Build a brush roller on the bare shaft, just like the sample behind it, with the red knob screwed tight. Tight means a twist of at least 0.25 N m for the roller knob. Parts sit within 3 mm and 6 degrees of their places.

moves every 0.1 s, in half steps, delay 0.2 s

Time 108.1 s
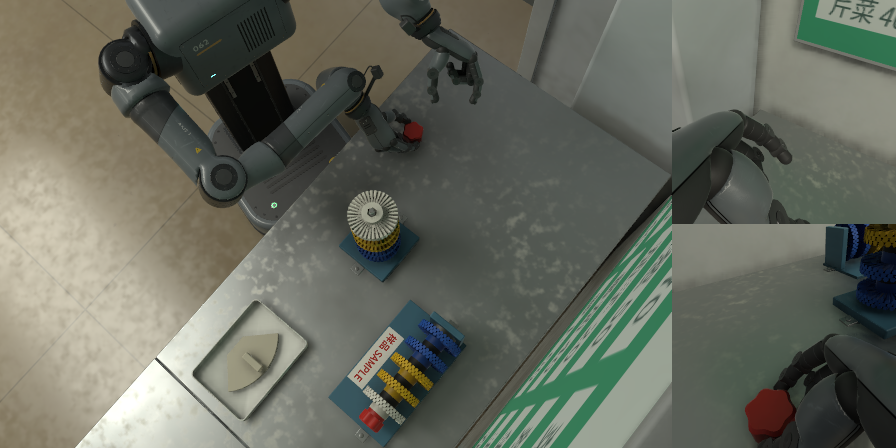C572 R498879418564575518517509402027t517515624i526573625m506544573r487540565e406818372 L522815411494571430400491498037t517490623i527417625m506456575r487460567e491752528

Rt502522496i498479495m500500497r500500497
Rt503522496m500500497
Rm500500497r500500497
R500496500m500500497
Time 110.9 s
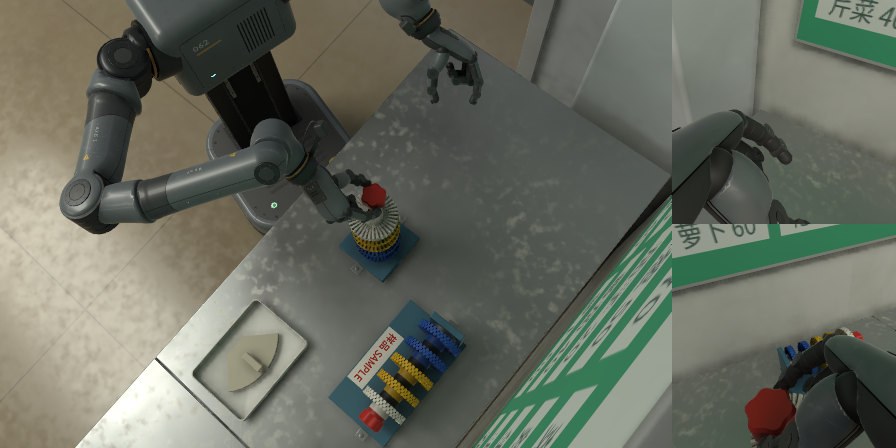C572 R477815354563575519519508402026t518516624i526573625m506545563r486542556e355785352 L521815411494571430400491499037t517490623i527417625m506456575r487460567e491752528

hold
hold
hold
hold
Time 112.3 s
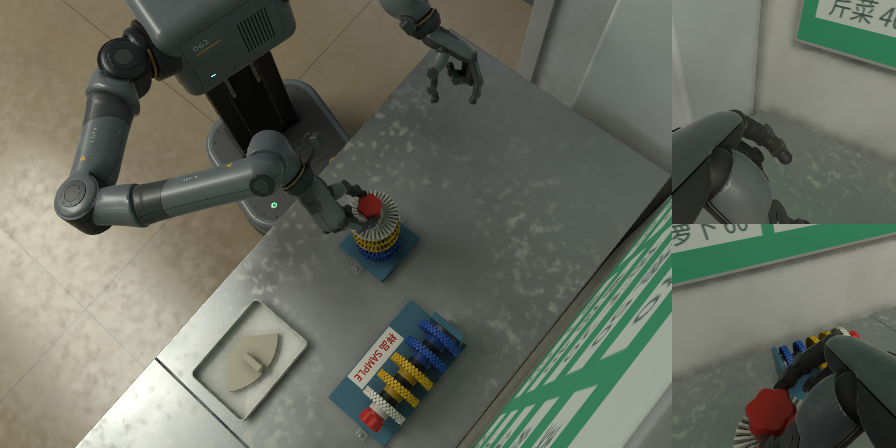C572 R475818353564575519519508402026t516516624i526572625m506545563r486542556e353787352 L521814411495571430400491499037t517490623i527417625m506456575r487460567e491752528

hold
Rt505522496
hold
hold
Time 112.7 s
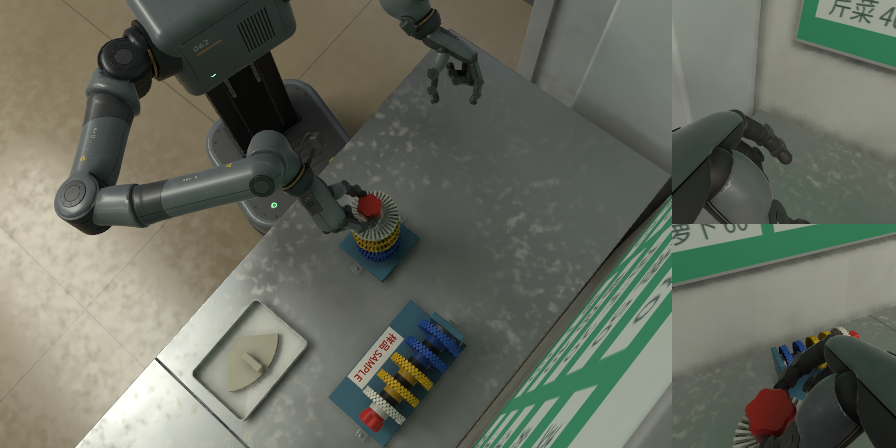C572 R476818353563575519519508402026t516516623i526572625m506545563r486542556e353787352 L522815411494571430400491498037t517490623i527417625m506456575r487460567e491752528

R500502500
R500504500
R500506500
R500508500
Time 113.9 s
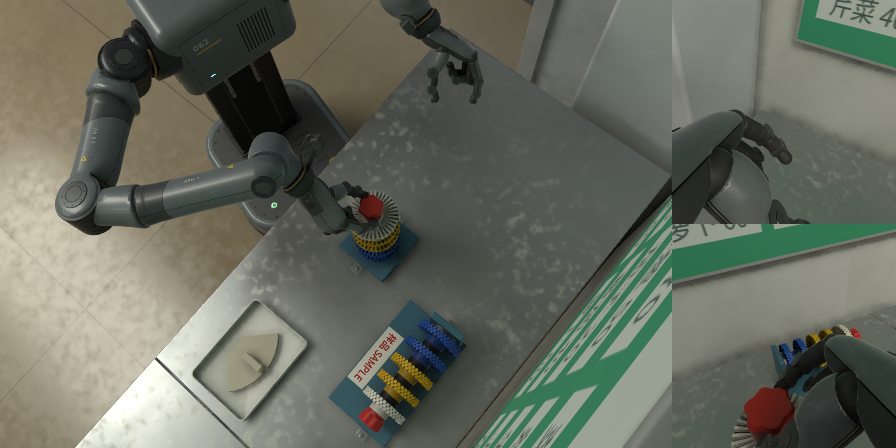C572 R476820354564575519519508402026t519516624i526573625m506545563r486542556e353788352 L522815411494571430400491498037t517490623i527417625m506456575r487460567e491752528

R499504502t501522496
R499502502
R499500502
R500502500
R498502499
R497500497
hold
R497502497
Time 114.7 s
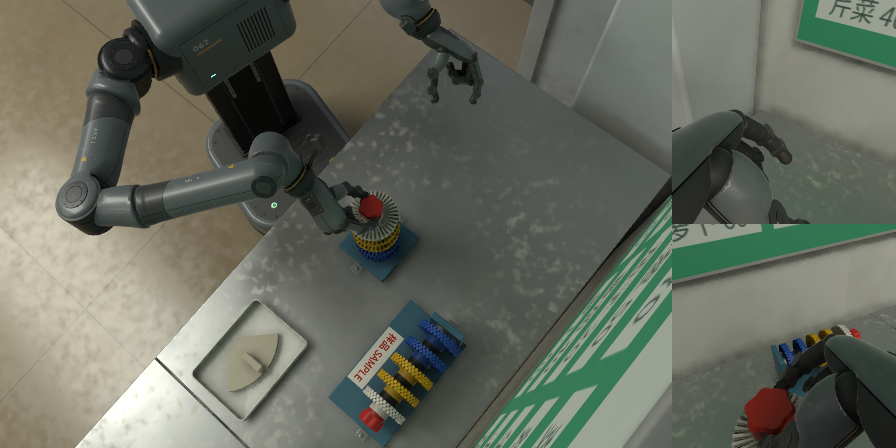C572 R476820353563575519519508402026t518516624i526572625m506545563r486542556e353787352 L522815411494571430400491498037t517490623i527417625m506456575r487460567e491752528

R497504497
R495506496
hold
R498506496
R498508496t500522496
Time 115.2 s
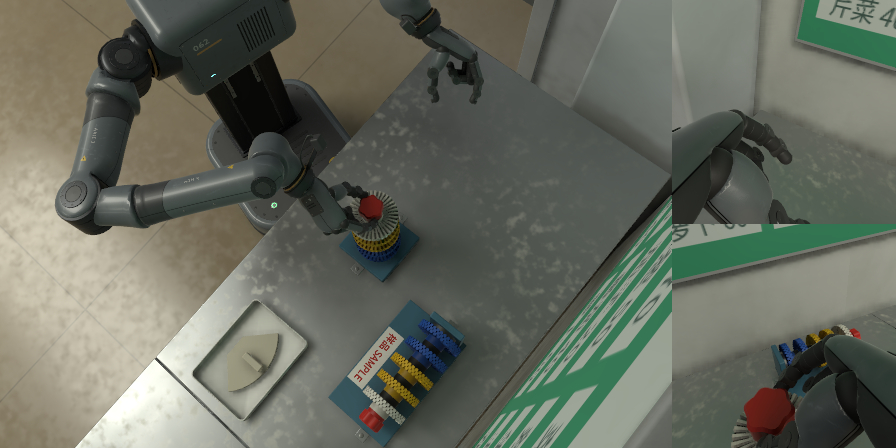C572 R476820353564575519520508402026t518516624i526572625m506545563r486542556e353788352 L522815411495571430400491498037t517490623i527417625m506456575r487460567e491752528

R500508497
R500510497
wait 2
R497506497
R494504498
hold
R496502499
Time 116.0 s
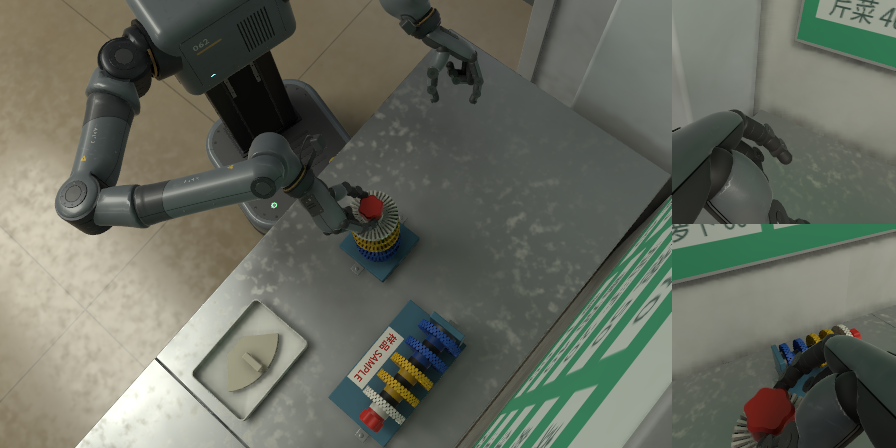C572 R476820353564575519519508402026t518516624i526572625m506545563r486542556e353788352 L522815411494571430400491498037t517490623i527417625m506456575r487460567e491752528

hold
R497504500
hold
R500506500
R500508500
R497506500
R499504502
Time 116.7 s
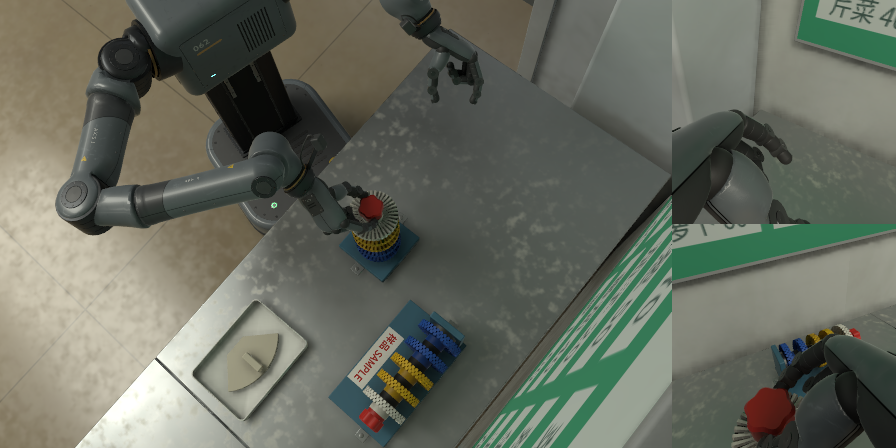C572 R476820353564575519519508402026t518516624i526573625m506545563r486542556e353788352 L521815411495571430400491499037t517490623i527417625m506456575r487460567e491752528

R499504504
R499506502
hold
R499508502t499521496
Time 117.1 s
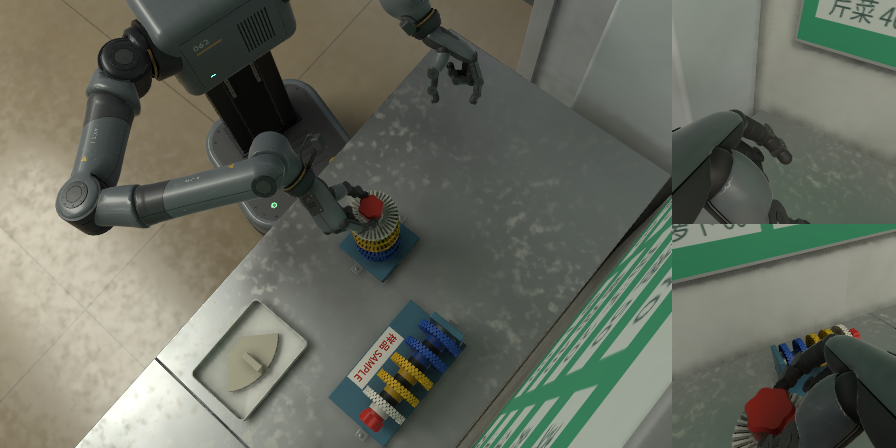C572 R476820354564575519519508402026t518516624i526573625m506545563r486542556e353788352 L521815411494571430400491499037t517490623i527417625m506456575r487460567e491752528

R500508500
R500510500
R500508503
R502506501
hold
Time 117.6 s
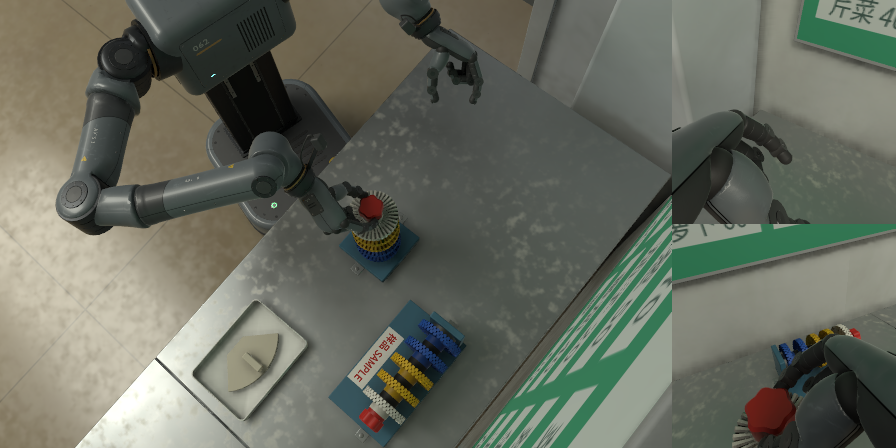C572 R476820354564575519519508402026t517516624i526573625m506545563r486542556e353788352 L521815411495571430400491499037t517490623i527417625m506456575r487460567e491752528

R502504501
R503502500
hold
R503502500
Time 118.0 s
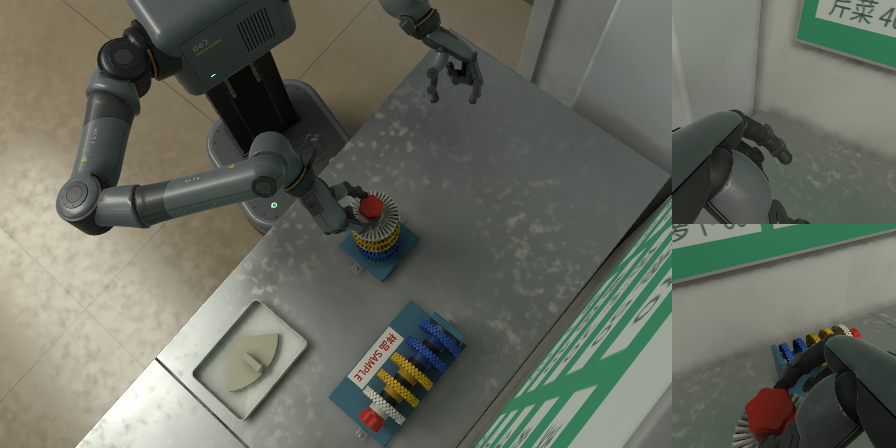C572 R476820354564575519519509402026t516517624i526573625m506545563r486542556e354788352 L521815411494571430400491499037t517490623i527417625m506456575r487460567e491752528

R503500497
R501502496
R500500494t502522496
R500500494
R499502492
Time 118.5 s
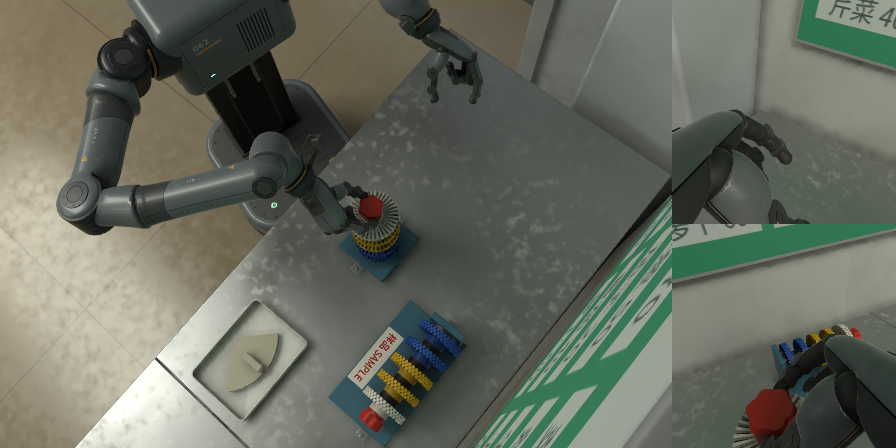C572 R476820353563575519519509402026t515516624i526572625m506545563r486542556e353788352 L521815411495571430400491498037t517490623i527417625m506456575r487460567e491752528

R499504492
R500506494
R500506497t503522496
R500508497
R500508497
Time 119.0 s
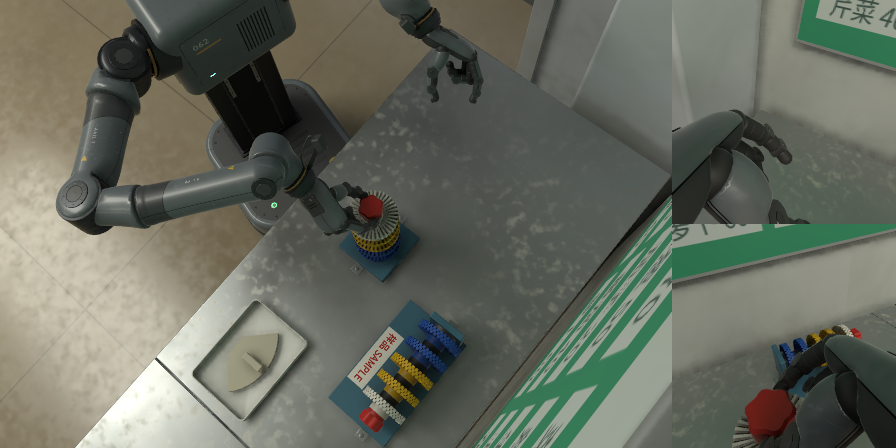C572 R476820353563575519520509402026t516516624i526572625m506545563r486542556e353788352 L521814411495571430400491498037t517490623i527417625m506456575r487460567e491752528

R500510497
hold
R498506496
R498504496
R498506496
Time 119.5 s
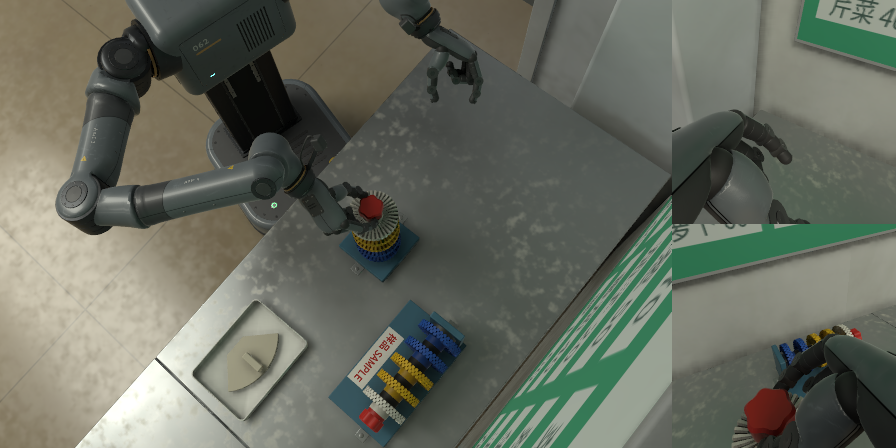C572 R476820353564575519520508402027t517516624i526572625m506545563r486542556e353788352 L521815411495571430400491498037t517490623i527417625m506456575r487460567e491752528

hold
R500508497
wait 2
R495506496
R493504496
hold
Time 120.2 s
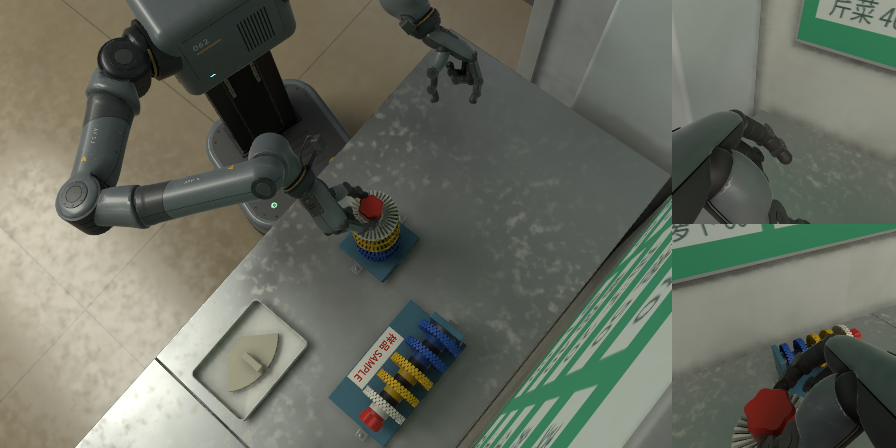C572 R476820353564575519520508402026t517516624i526572625m506545563r486542556e353788352 L522815411494571430400491498037t517490623i527417625m506456575r487460567e491752528

R494502498
R496502499
R498504499
R498506499
hold
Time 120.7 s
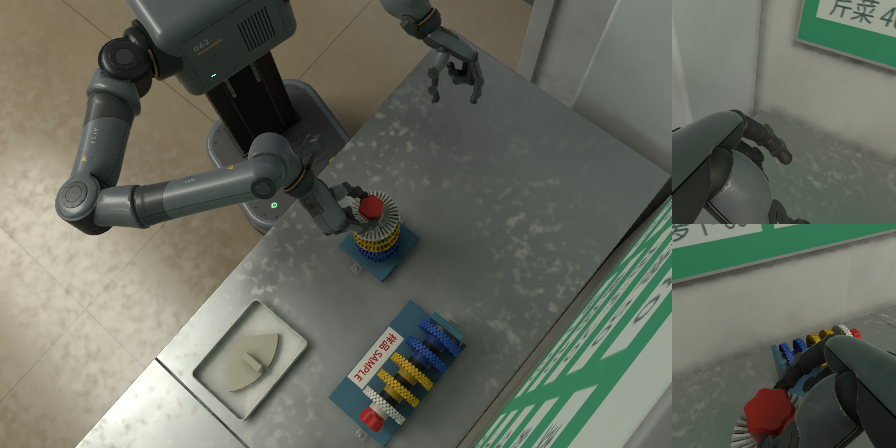C572 R476820353563575519520508402026t517516624i526572625m506545563r486542556e353788352 L522815411494571430400491498037t517490623i527417625m506456575r487460567e491752528

R497508500
R494506500
R493504502
R497504500
R498506499t500522496
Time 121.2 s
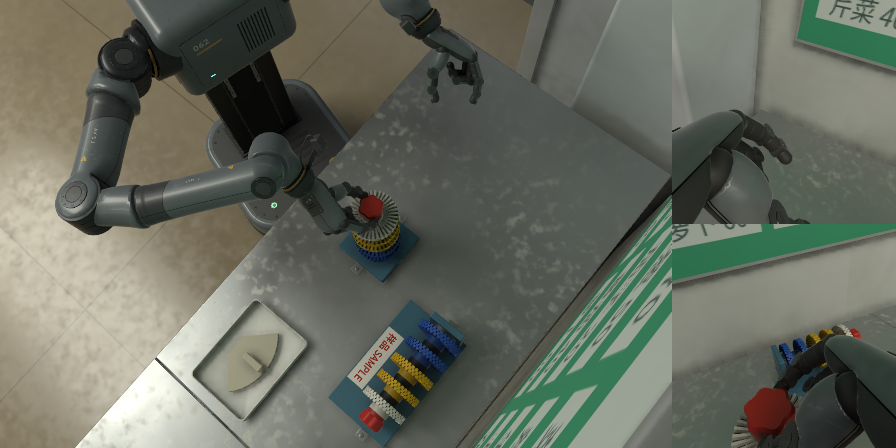C572 R476820353564575519519508402026t518516624i526572625m506545563r486542556e353788352 L522815411494571430400491498037t517490623i527417625m506456575r487460567e491752528

hold
R498508499
R498510499
hold
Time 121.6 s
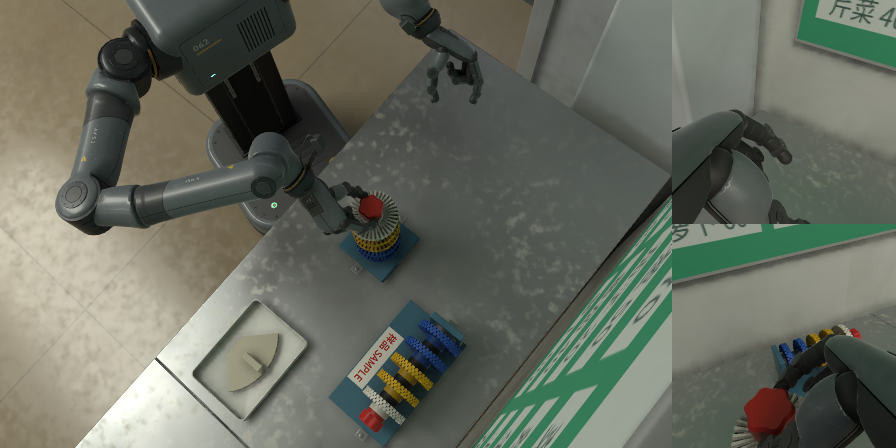C572 R476820353564575519519508402026t517516624i526572625m506545563r486542556e353788352 L521815411494571430400491499037t517490623i527417625m506456575r487460567e491752528

R497506503
R496506505
R495504503
R497502503
R500504503
hold
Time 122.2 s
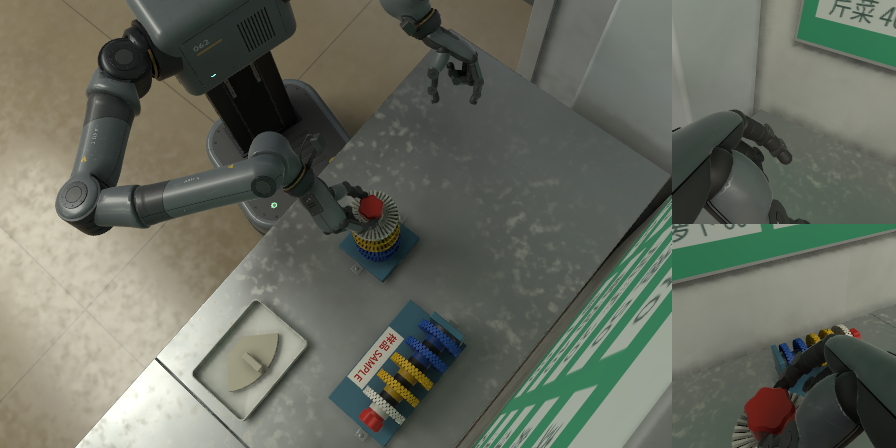C572 R476820354564575519519508402026t517517624i526573625m506545563r486542556e353788352 L522815411494571430400491498037t517490623i527417625m506456575r487460567e491752528

R500506503
R500508503
R500508503
R502506504
R503504505
R502504507
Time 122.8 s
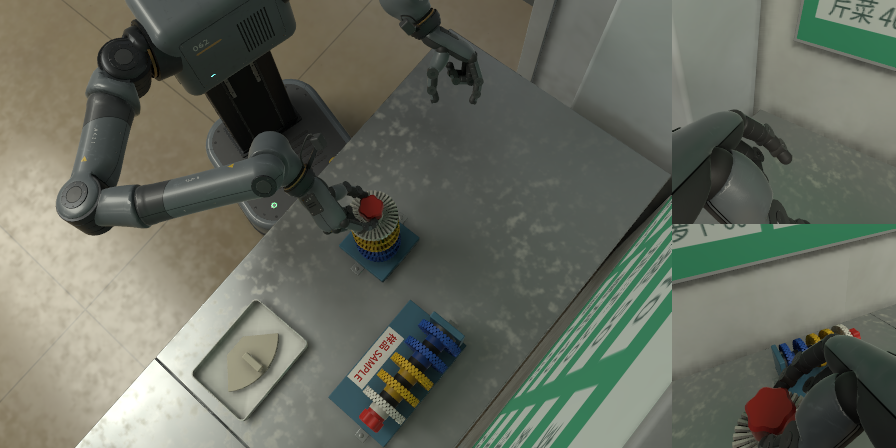C572 R476820354564575519519508402026t517517624i526573625m506545563r486542556e353788352 L521815411495571430400491499037t517490623i527417625m506456575r487460567e491752528

R503502505
hold
R503504505
hold
R503506503
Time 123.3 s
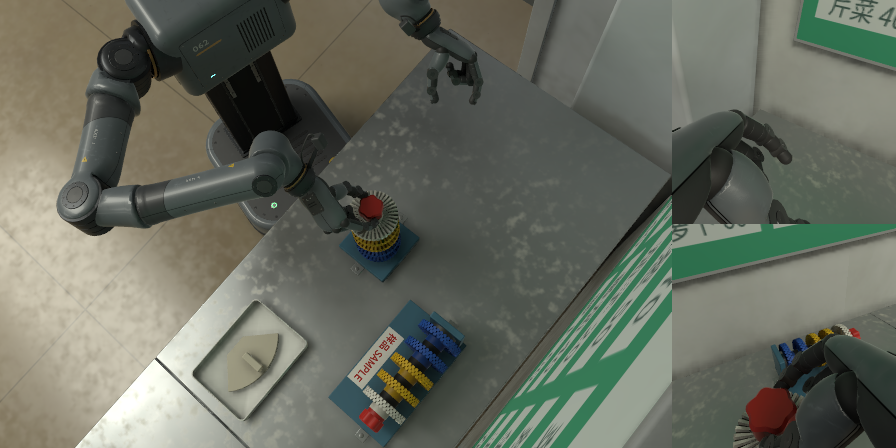C572 R476820354564575519519508402026t516517624i526573625m506545563r486542556e354788352 L521814411495571430400491499037t517490623i527417625m506456575r487460567e491752528

R503508503
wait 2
R507504501
R509504502
R507504501
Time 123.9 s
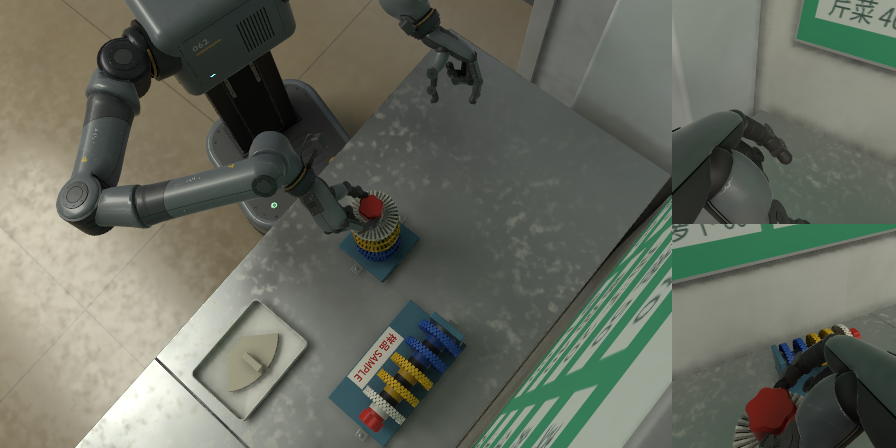C572 R476820354564575519519508402026t516517624i526573625m506545563r486542556e354788352 L521814411495571430400491498037t517490623i527417625m506456575r487460567e491752528

R506502500
R503504500
R503506500
hold
R503508500t503520496
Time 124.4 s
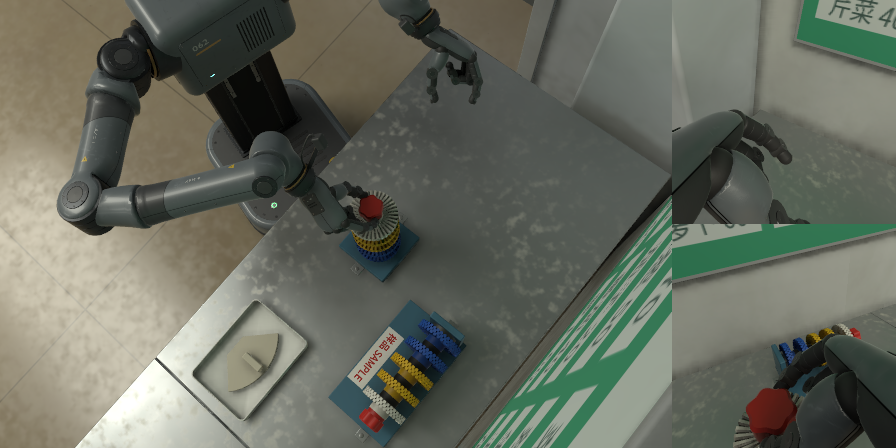C572 R476820354563575519519509402026t515517624i526573625m506545563r486542556e354788352 L521814411495571430400491498037t517490623i527417625m506456575r487460567e491752528

hold
R504504495
R505504494
R507504495
R504502495
R500502497
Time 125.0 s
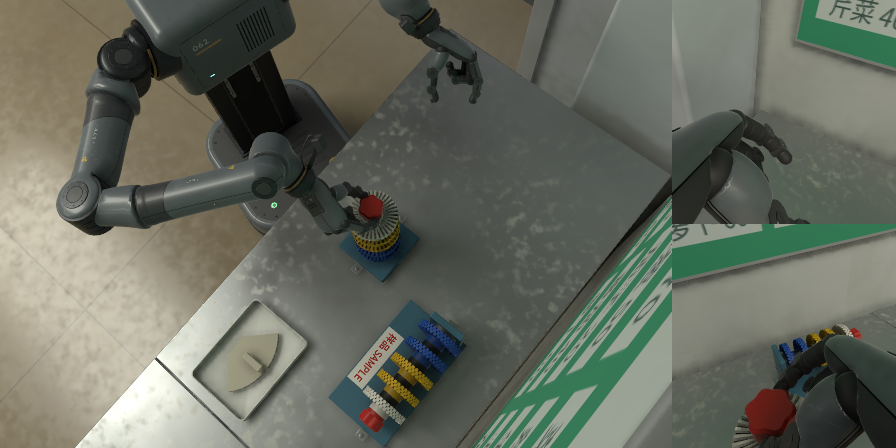C572 R476820353563575519519509402027t516515623i526572625m506545563r486542556e354788352 L521814411495571430400491498037t517490623i527417625m506456575r487460567e491752528

R500504497
R500506497t503523496
R500508497
hold
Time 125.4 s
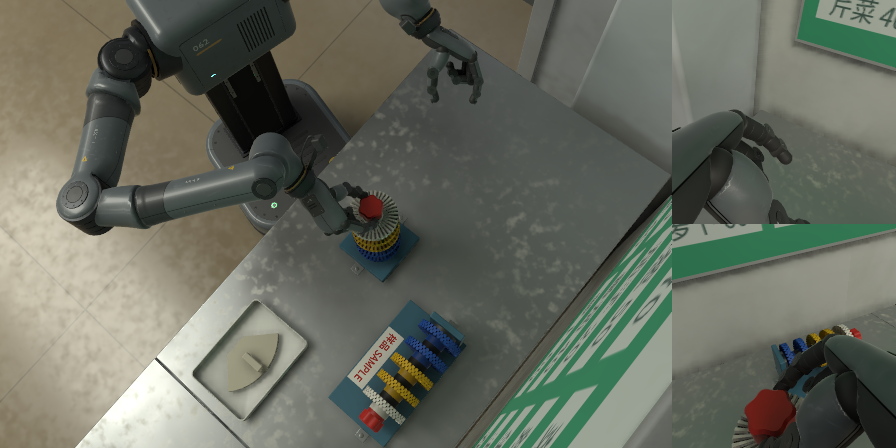C572 R476820353563575519520509402027t516515623i526571625m506545563r486542556e353788352 L521815411495571430400491498037t517490623i527417625m506456575r487460567e491752528

R501506496
R498504496
hold
R498506496
R500508497
hold
R498508496
R495506496
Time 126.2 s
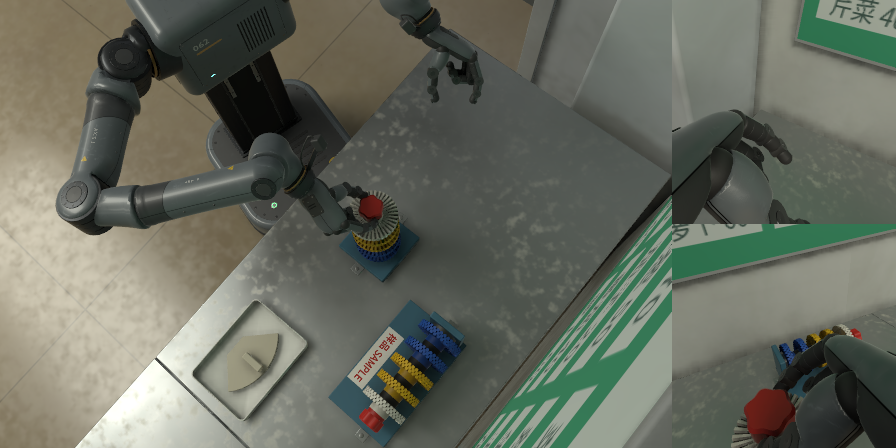C572 R476820353564575519520508402027t517515624i526571625m506545563r486542556e353788352 L521814411495571430400491498037t517490623i527417625m506456575r487460567e491752528

R498504496
R500506497
R500508497
hold
R500510497
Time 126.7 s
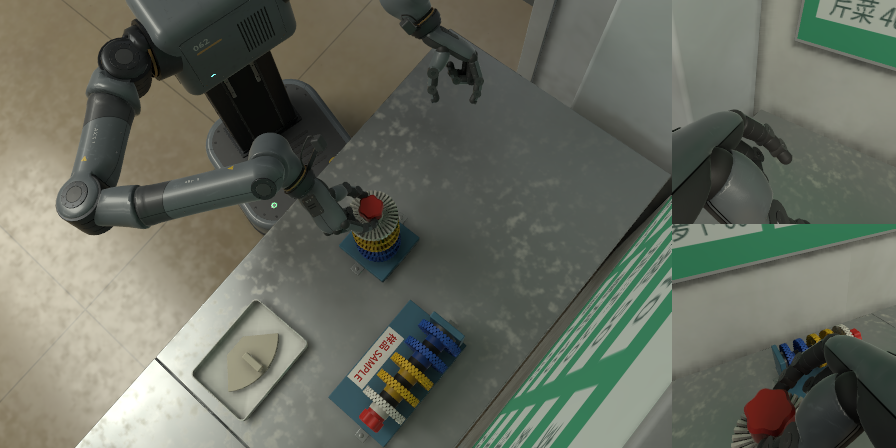C572 R476820353564575519520508402027t517515624i526572625m506545563r486542556e353788352 L521814411495571430400491498037t517490623i527417625m506456575r487460567e491752528

R498508496
R495506496
R497506497
R498506499
hold
R498508499
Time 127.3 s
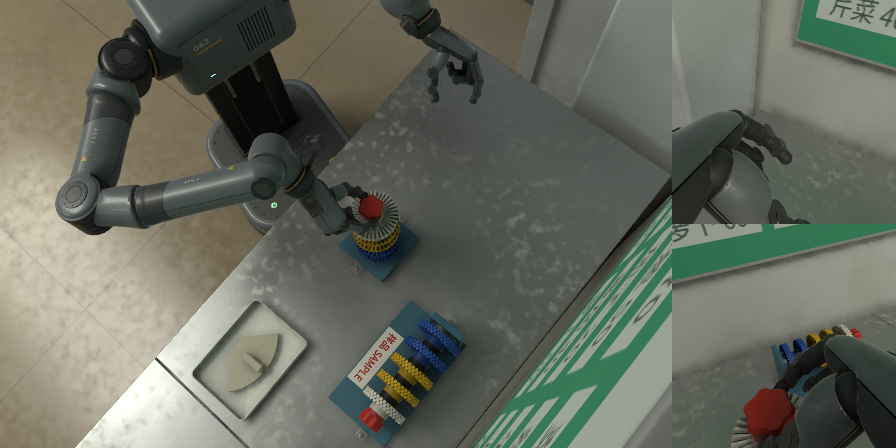C572 R476820353564575519520508402027t517515624i526572625m506545563r486542556e353788352 L521815411495571430400491498037t517490623i527417625m506456575r487460567e491752528

hold
R496506499
R496504499
R497504500
R500506500
hold
R498508499
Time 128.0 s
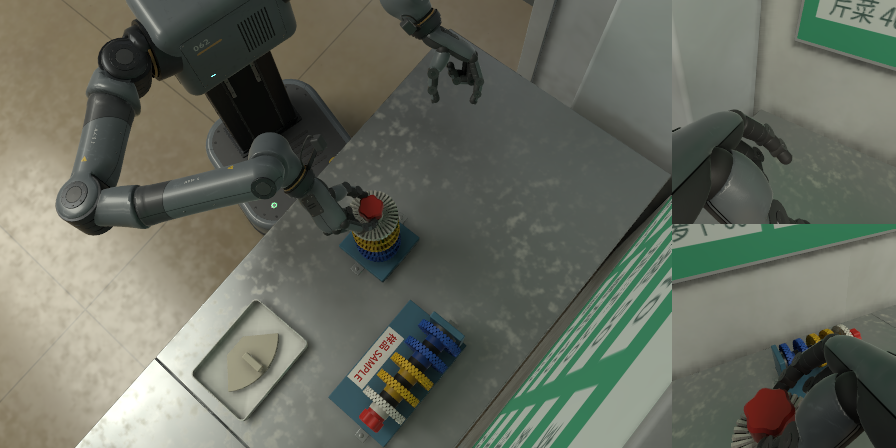C572 R476820353564575519519508402026t517516624i526572625m506545563r486542556e353788352 L522815411494571430400491498037t517490623i527417625m506456575r487460567e491752528

hold
R496506502
R497504500
R500506500
hold
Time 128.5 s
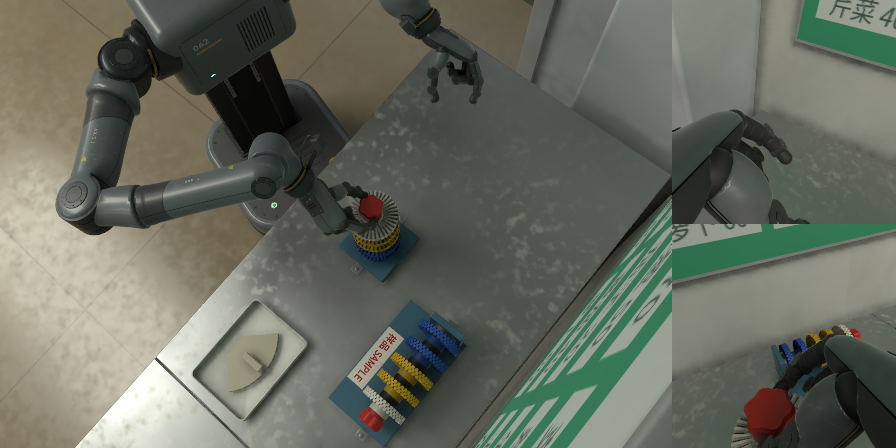C572 R476820353564575519519508402026t517516624i526572625m506545563r486542556e353788352 L522815411494571430400491498037t517490623i527417625m506456575r487460567e491752528

R500508500
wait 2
R497506503
R496504505
R496504505
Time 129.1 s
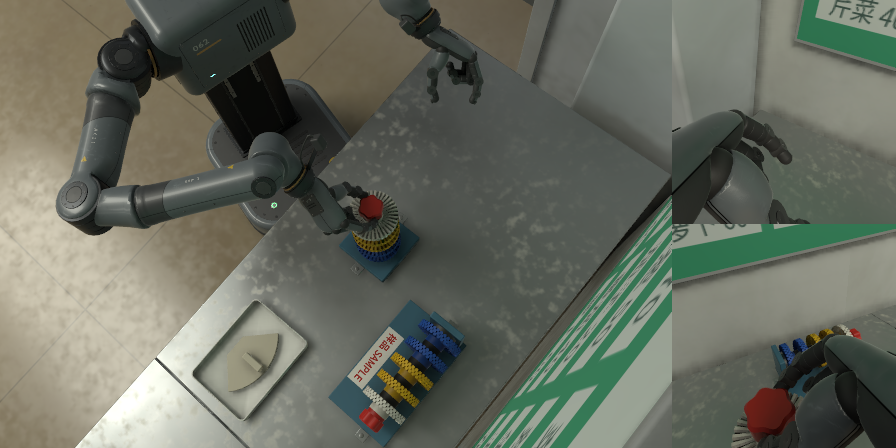C572 R476820353564575519519508402026t517516624i526572625m506545563r486542556e353788352 L521815411495571430400491498037t517490623i527417625m506456575r487460567e491752528

R496502505t500521496
R500502503
R500504503
R500506503
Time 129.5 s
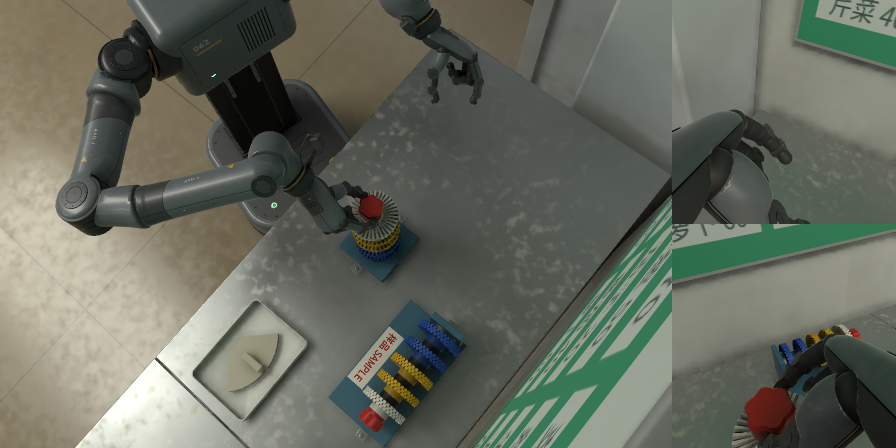C572 R476820354564575519519508402026t516517624i526573625m506545563r486542556e353788352 L522815411494571430400491498037t517490623i527417625m506456575r487460567e491752528

R500508503
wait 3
R498508506499516502500
R498510509500532503500
R498510509500538503500
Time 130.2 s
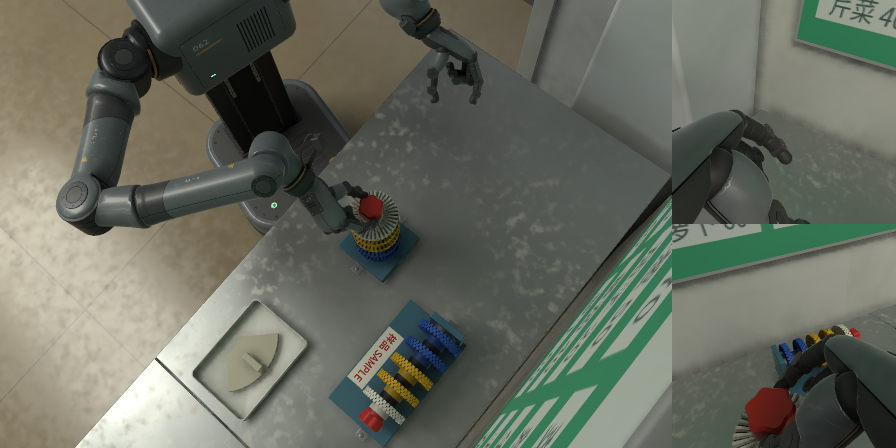C572 R476820354565575516515508401026t517517624i526573625m506545563r486542556e354788352 L521815411495571430400491498037t517490623i527417625m506456575r487460567e491752528

R496510510500538503500
R499506510500538503500
R499504510500536503500
R499504507499524502500
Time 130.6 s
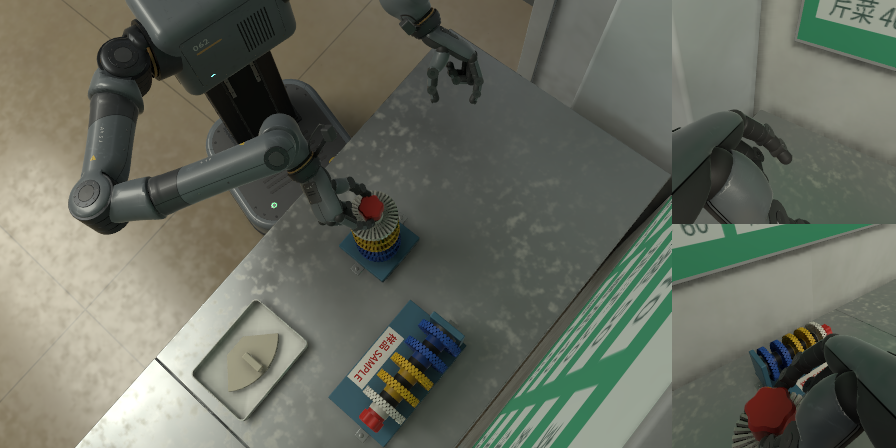C572 R476820355566575497487508401026t516517624i526573625m506545563r486542556e364786352 L521815411495571430400491498037t517490623i527417625m506456575r487460567e491752528

R499504504
hold
hold
R499506502t502515498i499483496
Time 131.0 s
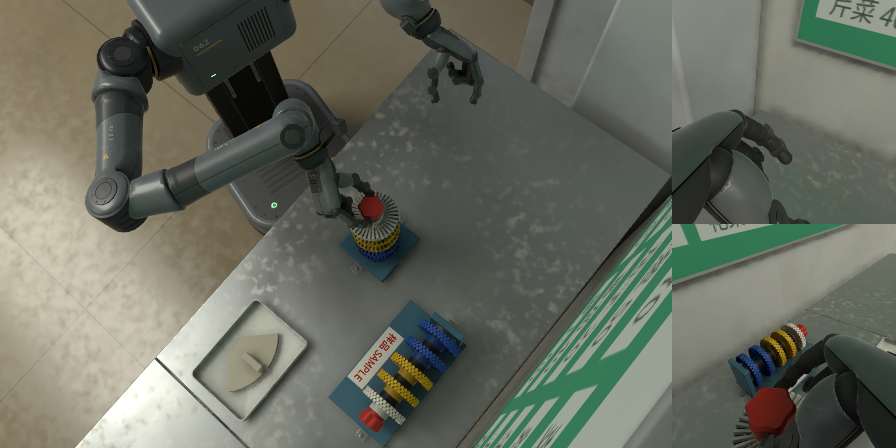C572 R476819355566575490476508403025t516517624i526573625m506545563r486542556e368785352 L521815411494571430400491498037t517490623i527417625m506456575r487460567e491752528

R499508502t501505499i500494499
R499508502500496503500t500499500i500501500
R499506502499490504500t499499500i500501500
R501504498498482506500t499498500i500501500
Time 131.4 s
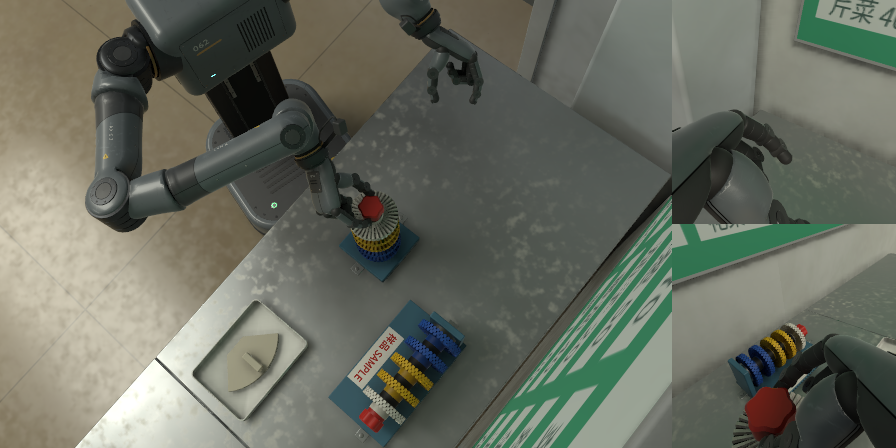C572 R476820355566575490477508403027t517516623i526574625m506545563r486542556e368785352 L521815411495571430400491498037t517490623i527417625m506456575r487460567e491752528

R504500498496474507500t499498500i500502500
R504498498496470507500t500496500i500504500m500500502r500499502
R503496497496468510500t500498500i500504500m500500506r500499505
R504496495496466510500m500498507r500499505
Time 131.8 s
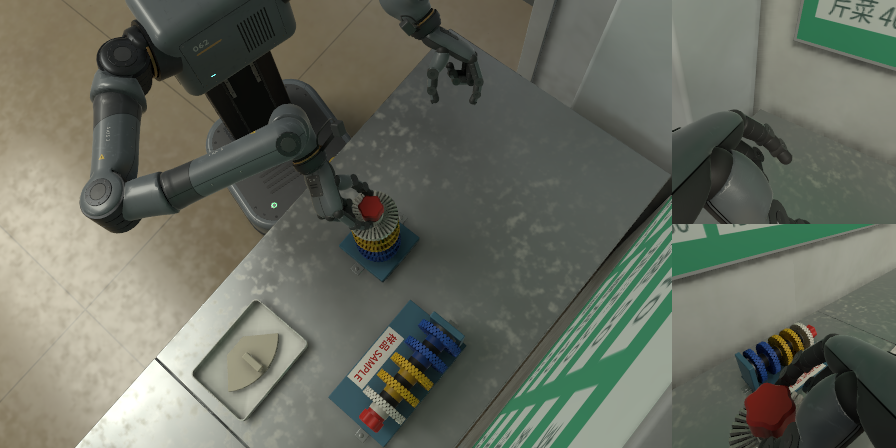C572 R476820355562578498491505401030t516514624i526578625m506545563r486542556e364785352 L521815411494571430400491499037t517490623i527417625m506456575r487460567e491752528

R504496495495466509500t501500500i500501500m500499508r500499506
R504498495495466509500i500499500r500499505
R504498495495466509500m500501504r500499504
R503498497496466510500
